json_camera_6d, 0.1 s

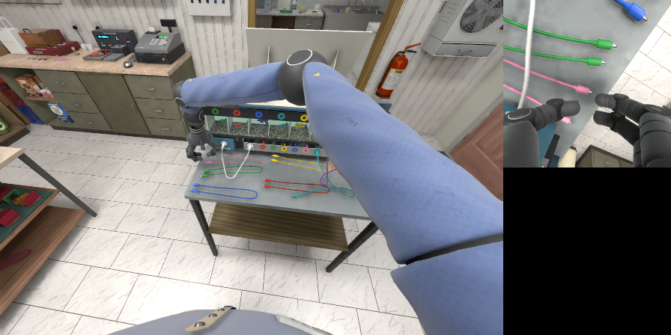R -240 -55 965, -3 61 79, -95 23 -21, 21, tips 0 -22 158, 15 21 160, -15 21 160. Base. Camera 708, 0 -68 -73
{"arm": {"position": [-0.240, -0.055, 0.965], "rotation": [0.308, 0.759, -0.573, -0.951, 0.228, -0.209], "gripper": 0.021, "thumb": [0.000, -0.022, 0.158], "index": [0.015, 0.021, 0.160], "middle": [-0.015, 0.021, 0.160]}, "base": [0.000, 0.000, 0.000]}

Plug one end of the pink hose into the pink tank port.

{"arm": {"position": [-0.231, -0.055, 0.960], "rotation": [0.536, 0.680, -0.501, -0.843, 0.395, -0.366], "gripper": 0.021, "thumb": [0.000, -0.022, 0.158], "index": [0.015, 0.021, 0.160], "middle": [-0.015, 0.021, 0.160]}, "base": [0.000, 0.000, 0.000]}
